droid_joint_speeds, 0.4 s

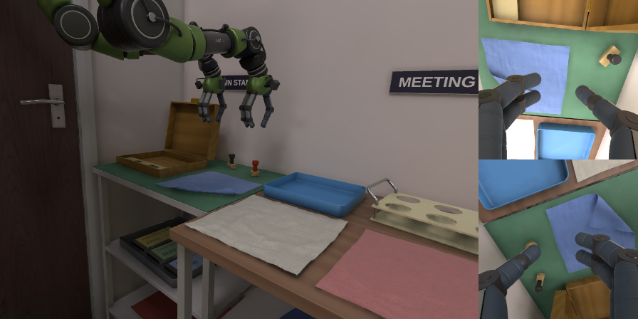R joints 0 17 83 -9 -63 -165, 638 -235 991, -3 1 -100, -97 22 3, 41, tips 0 -30 146, 12 28 147, -12 28 147. L joints -28 28 67 -20 -62 -148, 638 -41 992, -3 0 -100, 100 0 -3, 41, tips 0 30 146, 12 -28 147, -12 -28 147. Torso joints 796. Camera -72 -728 1052, 77 60 -21, 62 -78 5

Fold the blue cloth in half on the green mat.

[0.00, 0.00, -0.02, 0.00, 0.02, 0.00, 0.68, 0.000, 0.000, 0.000, 0.000, 0.000, 0.000, 0.000, 0.000, 0.000, 0.00, 0.00, -0.03, -0.01, 0.03, 0.01, 0.68, 0.000, 0.000, 0.000, 0.000, 0.000, 0.000, 0.000, 0.000, 0.000, -0.075]
